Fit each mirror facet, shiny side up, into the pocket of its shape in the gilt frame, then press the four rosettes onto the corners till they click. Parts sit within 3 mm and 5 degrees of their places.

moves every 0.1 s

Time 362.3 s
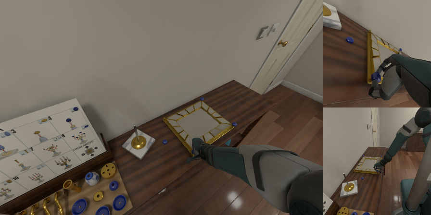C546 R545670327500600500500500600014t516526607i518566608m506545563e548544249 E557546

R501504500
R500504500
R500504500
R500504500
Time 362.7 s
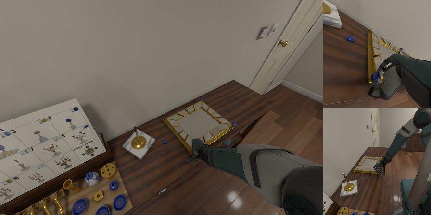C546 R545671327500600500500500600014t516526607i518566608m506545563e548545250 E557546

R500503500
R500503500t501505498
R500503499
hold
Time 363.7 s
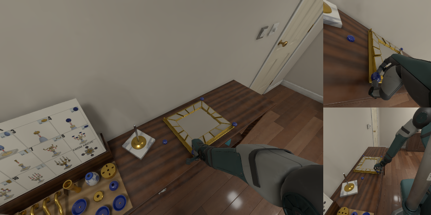C546 R545672327500600500500500600014t516527607i518566609m506545563e548545250 E557546

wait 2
R501498500t500502499i500495498
R501499500t500499500i500499500
R500500500t500498500i500502500
Rt499495501i500505500
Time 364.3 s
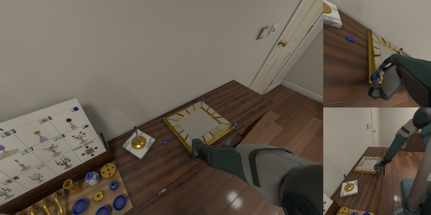C546 R545672327500600500500500600015t516525607i518567609m506545563e548545251 E557546

Rt499493501i499508499m500499503
Rt500494500m500499507
Rt501498499i499503499m500498507
Rt501501499m500499507
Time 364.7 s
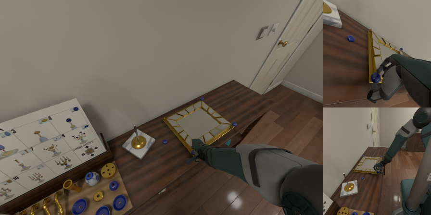C546 R545672327500600500500500600025t516519607i517574608m506543569e548545251 E557546

R499500499m500500505
R494499499500499500500
R486499498500497500500t500499500i500501500m500501502
R473499496500493500500
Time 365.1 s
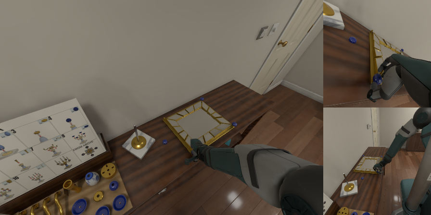C546 R542671327500600500498500600023t516520607i516574608m506543573e547545250 E557546

R461499495500491500500
R454499497500489500500i500501500
R452499500500489500500
R456499510500491501500
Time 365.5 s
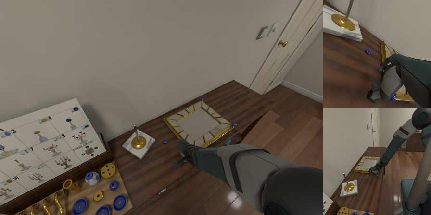C546 R524671326501600500482500598025t516519607i516575608m506544574e541545250 E557546

R461499522500493501500
R467499534500495500500
R472500539500497500500
R478502535500498501500
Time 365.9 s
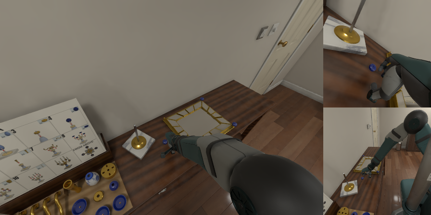C546 R512671337501600500475500597025t516519607i516575608m506544574e535551257 E557546

R483504527
R490505516501499500500
R496504507
R499502502
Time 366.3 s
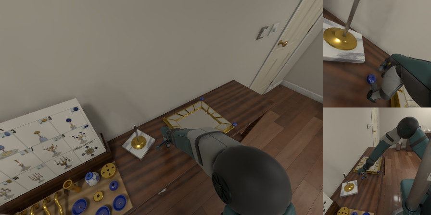C546 R505673347500600500473500596025t516519607i516575608m506544574e533556262 E557546

hold
hold
hold
hold
R500503500
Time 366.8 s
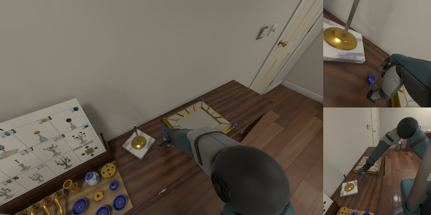C546 R505673347500600500473500596025t516519607i516575608m506544574e533556263 E557546

R500507500
R500511500
R500512500t501505500i501495500
R500510500
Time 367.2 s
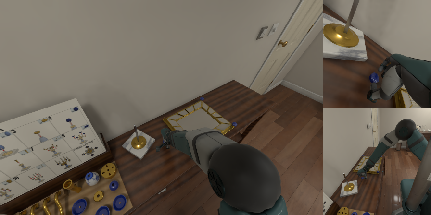C546 R505677347500600500473500596024t516520607i517574608m506544574e532558265 E557546

R500507500i500495500
R500503500i500495500
Ri500495500
Rt500502499i501495500
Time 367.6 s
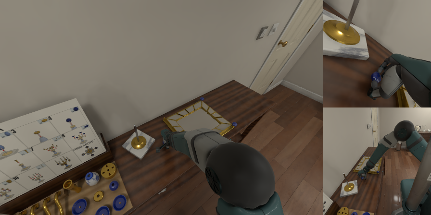C546 R505679347500600500473500596016t517524607i517568608m506544574e532559266 E557546

R500500500t500503499i501495500
Rt499500499i500499499
Rt500503499i500497498m500500498
Rt501506498i501495497m500500497
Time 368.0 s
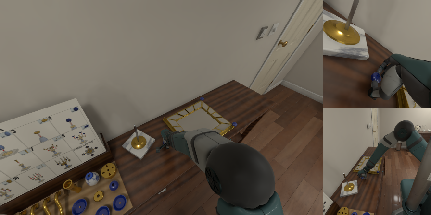C546 R505679347500600500473500596015t517524606i517566607m506544574e532559266 E557546

Rt501506498i501494497m500500497
Rt500507498i501492497m500500497
R500499500m500500497
R500495500t500504498i501494498m500500497
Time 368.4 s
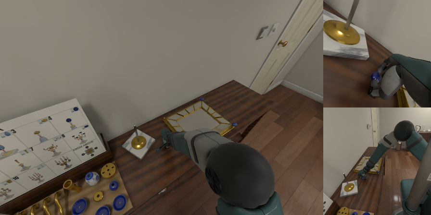C546 R505679347500600500473500596014t518526607i517566608m506544570e532559266 E557546

R500490501t500502499i501496499m500500497
R500483505m500500497
R500479512500501500500m500500497
R500481525
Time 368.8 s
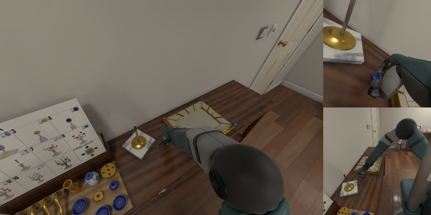C546 R505673350500600500474500596014t518526607i518566608m506544566e533557264 E557546

R500485537500502500500
R500489546500502500500
R500490550500502500500t499502499i500495498
R500491550501502500500
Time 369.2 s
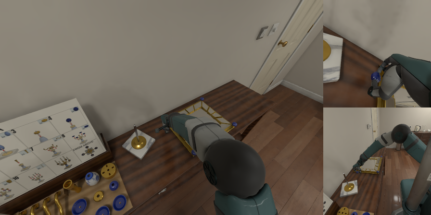C546 R505667368500600499476501597014t518526607i518566608m506544565e533565271 E557546

R500493549501502500500t500503499i501494498m500501499
R501496542501502500500t500504498i501493497
R501500532t500505498m500501498
R500502518t500506498i502492497
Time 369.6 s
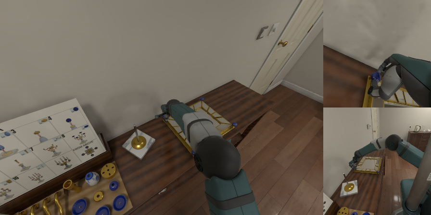C546 R505665386500600499479501598014t518526607i517566608m506545564e532578280 E557546

R500503508t499505498i501492497
R500502502t499504498i501493497
Rt499502499i500495498
Rm500500501
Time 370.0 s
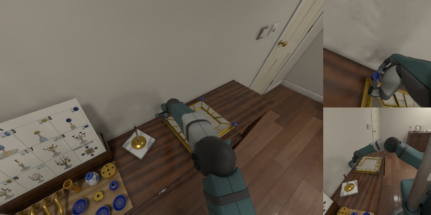C546 R505667388500600500479500598014t517526607i517566608m506545563e532580281 E557546

hold
Rm500499502
hold
hold
R501503501
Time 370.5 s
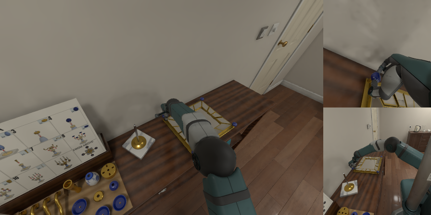C546 R505667388500600500479500598014t517526607i517566608m506544565e532580281 E557546

R501506501
R501508500
R500507500
R500505500
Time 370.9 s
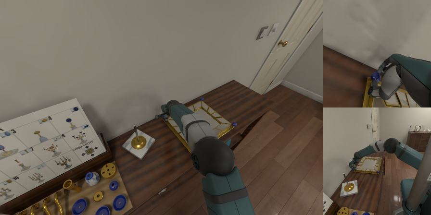C546 R505669389500600500479500598014t517526607i517566608m506544565e532582282 E557546

R500504500
R500504500
R500504500
R500503500
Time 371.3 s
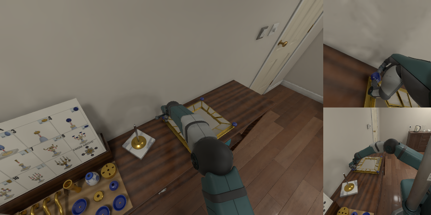C546 R505671389500600500479500598014t517526607i517566608m506544565e532583282 E557546

R501503500
R501503500
R500504500i501495498
Rt500503499i501494498
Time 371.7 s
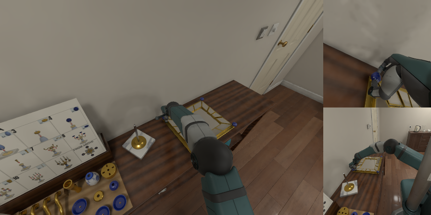C546 R505672389500600500479500598014t517526607i517566608m506544565e532583283 E557546

Rt500504498i501494497m500501499
Rt500505498i501493497
Rm500501498
R500502500t500506498i502491497
R500500500
R500498500
R500497500
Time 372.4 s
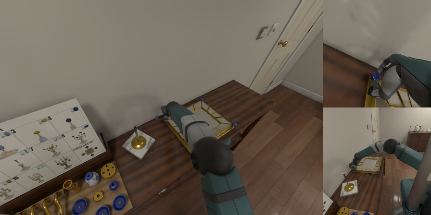C546 R505672389500600500479500598014t518526607i518566608m506545563e532583282 E557546

R500496500t499504498i500494497
Rt499503499
Rt500504498
Rt500505498i501493496
Rt500506497
Rt500505498i501494497
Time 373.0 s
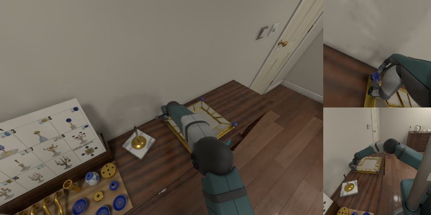C546 R505671389500600500479500598014t518526607i517565608m506545563e532583282 E557546

R500499499t500502499i500498499
R500500499t500499500i500501500
Rt500496500i500503500
R500501500t499494501i499505500
Rt499493499i499508499m500499505
Rt499497499i499506499m500498507
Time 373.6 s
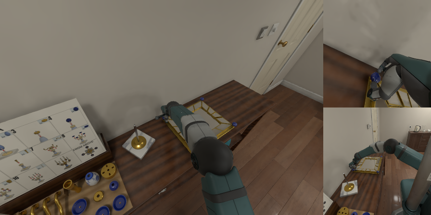C546 R505672389500600500479500598022t517520608i517571608m506545563e532583282 E557546

Rt500500499i500503499m500498507
Rm500500506
R501499500500501500500m500500505
R506495499
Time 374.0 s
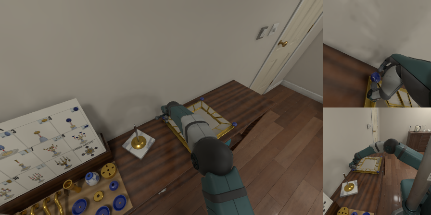C546 R505671389500600500479500598023t517520607i517573607m506543572e532583282 E557546

R513491498500502500500t499495501i499506502
R524483497500504500500t498490510i498514515
R533477496500505500500t499486514
R539473494500506500500t499489512
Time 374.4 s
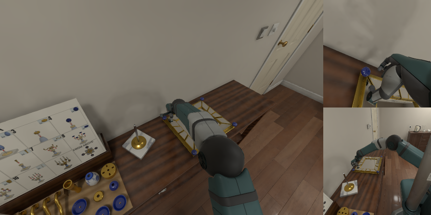C546 R515665388500600501484499599038t516511615i515586620m506543574e536576280 E557546

R542471494499506500500t498494506
R544470494499506500500t499499501
R544471494500507500500t499500500
R544470494500507500500t501500500
